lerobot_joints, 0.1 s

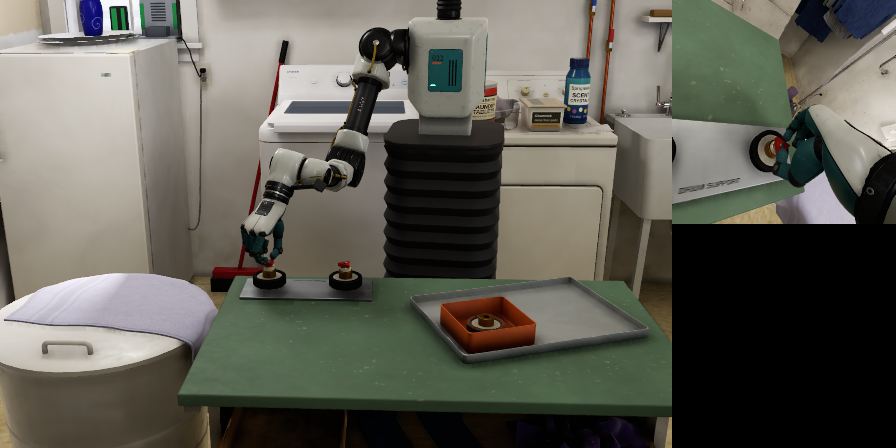R joints 24 12 82 -1 -71 20, 566 -350 886, 0 0 -100, 93 -37 0, 6, tips 17 31 107, 18 61 108, 7 43 74, -10 41 66, -21 39 59. Torso joints 407. Base. Camera 2097 118 1494, -93 -19 -31, -20 98 -1
{"j1.pos": 24.0, "j2.pos": 11.8, "j3.pos": 82.4, "j4.pos": -1.3, "j5.pos": -71.2, "j6.pos": 20.4, "grip.pos": 6, "thumb_x.pos": 17.4, "thumb_y.pos": 31.3, "thumb_z.pos": 106.6, "index_x.pos": 17.9, "index_y.pos": 60.6, "index_z.pos": 108.3, "middle_x.pos": 6.5, "middle_y.pos": 43.4, "middle_z.pos": 74.1, "ring_x.pos": -10.3, "ring_y.pos": 40.6, "ring_z.pos": 66.1, "little_x.pos": -21.2, "little_y.pos": 39.3, "little_z.pos": 59.2, "t1.pos": 407.3, "forward.pos": 0.0, "left.pos": 0.0, "turn_left.pos": 0.0}

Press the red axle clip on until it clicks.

{"j1.pos": 23.7, "j2.pos": 11.5, "j3.pos": 80.9, "j4.pos": -1.7, "j5.pos": -69.3, "j6.pos": 20.5, "grip.pos": 4, "thumb_x.pos": 17.4, "thumb_y.pos": 33.3, "thumb_z.pos": 106.6, "index_x.pos": 17.9, "index_y.pos": 59.8, "index_z.pos": 108.1, "middle_x.pos": 6.5, "middle_y.pos": 43.5, "middle_z.pos": 74.3, "ring_x.pos": -10.4, "ring_y.pos": 40.6, "ring_z.pos": 66.3, "little_x.pos": -20.8, "little_y.pos": 39.4, "little_z.pos": 59.2, "t1.pos": 407.3, "forward.pos": 0.0, "left.pos": 0.0, "turn_left.pos": 0.0}
